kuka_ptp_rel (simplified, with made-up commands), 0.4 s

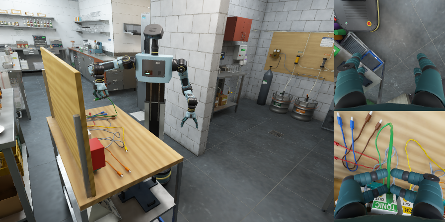R joints 49 70 -44 111 80 -100 -24, 433 -339 1072, 0 1 -100, 52 85 1, 2, tips 19 -8 109, 19 10 110, -19 8 109, -19 -9 109. L joints -29 14 14 121 19 -95 -94, 271 339 835, 0 0 -100, 0 100 0, 112, tips 19 66 131, 19 -66 131, -19 -66 131, -19 66 131. Torso joints 813. Base. Camera 1660 188 1540, -92 -3 -39, -6 100 5

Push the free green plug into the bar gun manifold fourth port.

R: PTP_REL {A1 0.55, A2 -0.93, A3 0.70, A4 -14.74, A5 -2.46, A6 1.39, A7 -3.18}
R: GRIP(0.0)
